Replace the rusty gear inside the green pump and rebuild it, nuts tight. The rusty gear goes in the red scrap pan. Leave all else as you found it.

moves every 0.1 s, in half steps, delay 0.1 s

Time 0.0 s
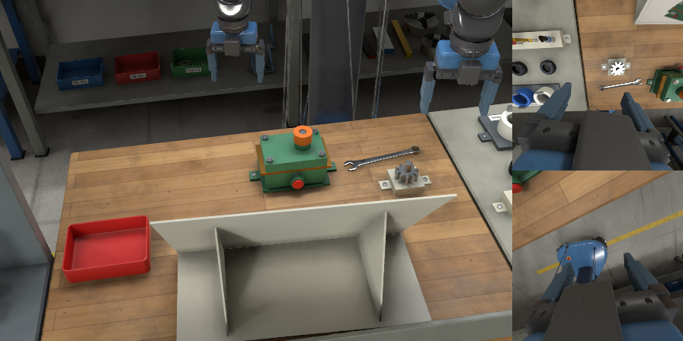C544 R484688516500600500401500514094e499651592 L584665450500600500401500514094e597632525

hold
B502496501
B507487505
B514475510
B520464515
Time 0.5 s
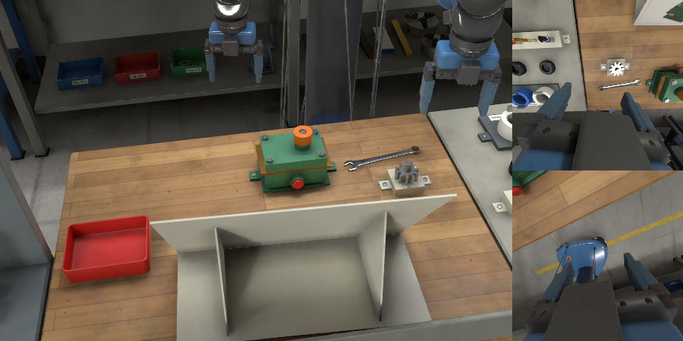C544 R481687514499600500401499512094e493651589 L582665449499600500401499512094e592632523

B525456518
B528450520
B529449520
B528451520
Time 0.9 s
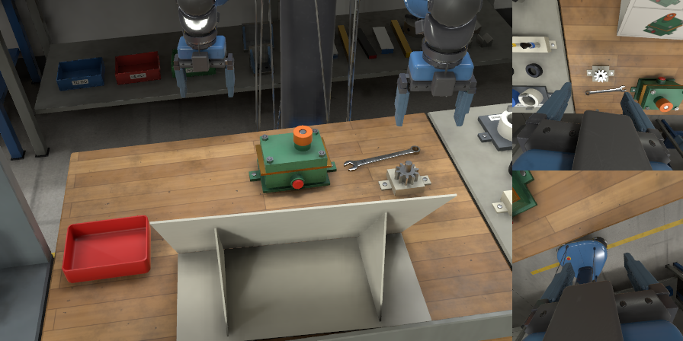C544 R465688501500600500400500507094e478651580 L568665442500600500400500507094e579632518

B525456518
B521464515
B515474511
B508486506
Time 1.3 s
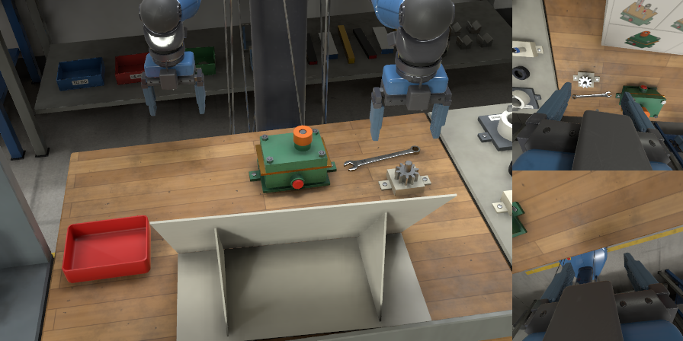C544 R451688489500600500400500502094e458651567 L557665434500600500400500502094e563632511

hold
hold
hold
R502498502
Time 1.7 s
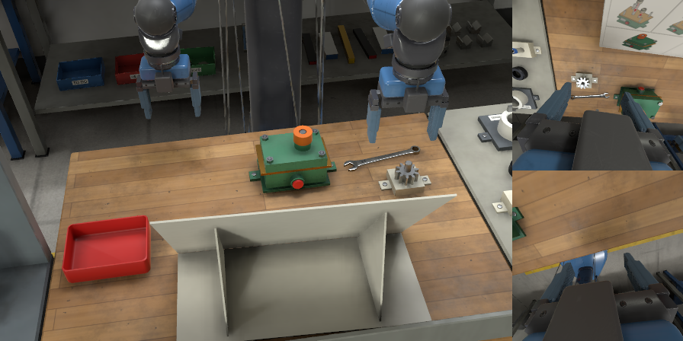C544 R450688488500600500400500501094e455651564 L557665434500600500400500501094e560632510

hold
L494500497
hold
hold
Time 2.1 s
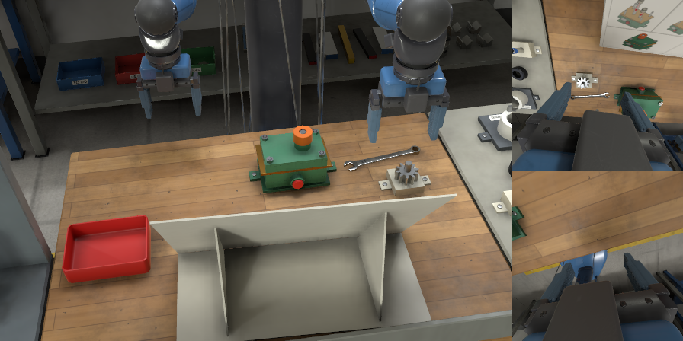C544 R449688487500600500400500501094e455651564 L556665434500600500400500501094e560632510

hold
hold
R509498495500500500462 L500502504500512500460
R522496483 L501506506500528500460
